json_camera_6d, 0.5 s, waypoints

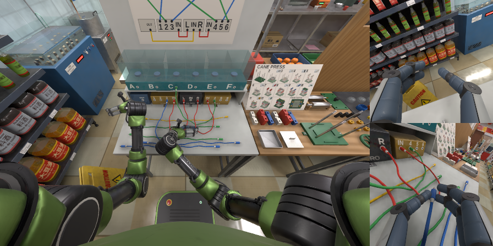R 54 31 735, 81 -19 55, 58 38 -72, 7, tips 0 -8 145, 12 19 147, -12 13 147. L -416 -77 709, -93 11 34, 24 -51 82, 26, tips 0 22 145, 12 -20 146, -12 -21 146. Base. Head 0 55. Camera 1503, 0 -57 -82
{"right": {"position": [0.054, 0.031, 0.735], "rotation": [0.070, -0.908, -0.414, 0.578, 0.375, -0.724], "gripper": 0.007, "thumb": [0.000, -0.008, 0.145], "index": [0.012, 0.019, 0.147], "middle": [-0.012, 0.013, 0.147]}, "left": {"position": [-0.416, -0.077, 0.709], "rotation": [-0.266, -0.852, -0.452, 0.240, -0.512, 0.825], "gripper": 0.026, "thumb": [0.000, 0.022, 0.145], "index": [0.012, -0.020, 0.146], "middle": [-0.012, -0.021, 0.146]}, "base": [0.000, 0.000, 0.000], "head": [-0.002, 0.958]}

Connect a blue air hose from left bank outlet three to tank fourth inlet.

{"right": {"position": [0.056, -0.039, 0.704], "rotation": [-0.176, -0.884, -0.434, 0.833, 0.102, -0.544], "gripper": 0.000, "thumb": [0.000, 0.003, 0.140], "index": [0.012, 0.020, 0.147], "middle": [-0.012, -0.006, 0.138]}, "left": {"position": [-0.416, -0.076, 0.709], "rotation": [-0.265, -0.852, -0.452, 0.240, -0.512, 0.825], "gripper": 0.026, "thumb": [0.000, 0.023, 0.145], "index": [0.012, -0.021, 0.147], "middle": [-0.012, -0.021, 0.146]}, "base": [0.000, 0.000, 0.001], "head": [-0.002, 0.958]}
